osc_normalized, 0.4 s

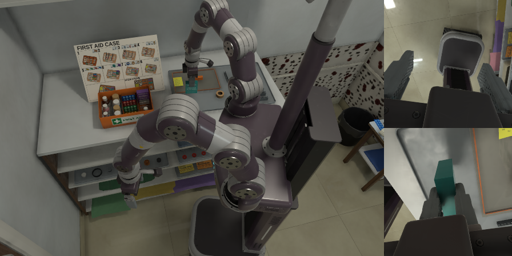R 286 -472 143, 0 1 -100, 19 -98 -1, 22. L 419 179 212, 0 0 -100, 0 -100 0, 94. Base. Camera 195 597 1168, 5 -60 -80, -99 -10 2

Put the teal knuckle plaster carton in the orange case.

[0.341, 0.092, 0.234, -0.012, -0.007, 0.049, 0.74, 0.000, 0.000, 0.000, 0.000, 0.000, 0.000, -1.00, 0.000, 0.000, 0.000]
